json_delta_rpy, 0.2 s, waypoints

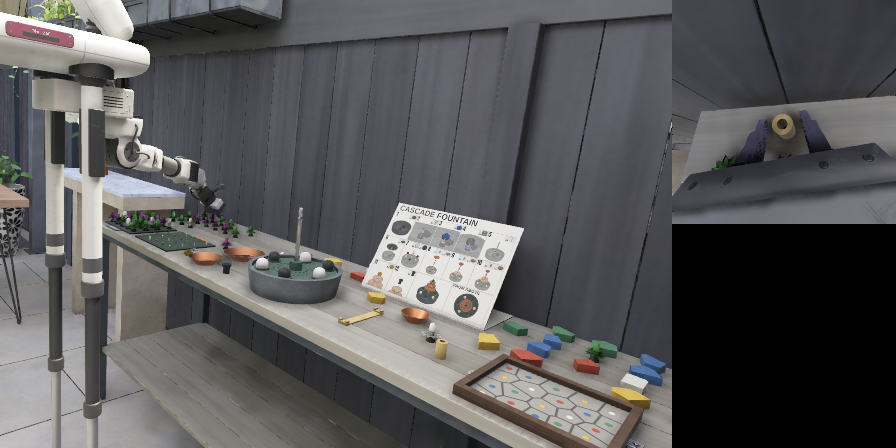R 931 466 28, 72 12 -68, 16 -99 -1, 44. Base. Camera -345 -1460 446, 72 67 -17, 69 -72 11

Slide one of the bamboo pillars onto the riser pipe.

{"arm": {"position": {"x": -0.1, "y": 0.0, "z": 0.1}, "grip": 0.04}, "base": {"forward": 0.0, "left": -0.1, "turn_left": 0.0}}
